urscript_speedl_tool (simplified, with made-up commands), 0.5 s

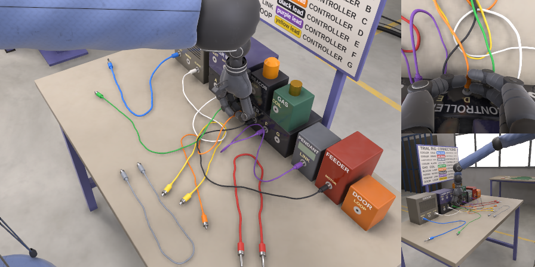R 112 829 924, 6 100 4, -56 0 83, 3, tips 0 -15 159, 15 9 161, -15 14 161. Base. Camera 874, 0 70 71, 100 0 0

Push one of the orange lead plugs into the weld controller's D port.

speedl(in_tool([-0.019, 0.001, 0.001, 0.00, 0.00, 0.00]), a=5)
rq_move(255)
set_thumb([0.000, 0.002, 0.000])
set_index([0.000, -0.003, -0.001])
set_middle([0.000, 0.000, 0.000])
set_base([0.000, 0.000, 0.000])
